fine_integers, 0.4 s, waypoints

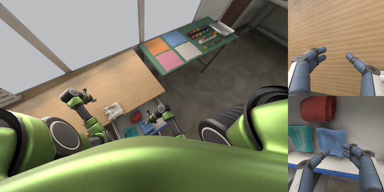R 225 -63 789, -5 18 -98, 51 -84 -18, 30, tips 0 -24 146, 12 23 147, -12 23 147. L 421 444 895, 18 36 -91, 12 -93 -35, 49, tips 0 34 145, 12 -32 147, -12 -33 147. Base. Head -5 66. Camera 91 -4 1663, 41 -4 -91, -9 -100 0
22533,-6278,78866,-28429,-7929,50,3020,0,-2410,14562,1152,2296,14700,-1152,2345,14684,42140,44399,89538,-27585,-1178,-2833,4914,0,3365,14524,1151,-3241,14659,-1152,-3277,14657,0,0,0,-873,11503

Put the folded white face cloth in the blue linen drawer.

19800,-6909,81212,-27436,-12410,-1257,1738,0,-1537,14377,1152,1616,14508,-1151,1663,14492,41084,39292,89371,-27984,-2608,-2080,4902,0,3348,14523,1152,-3250,14652,-1152,-3248,14650,11,3,1,-863,11502
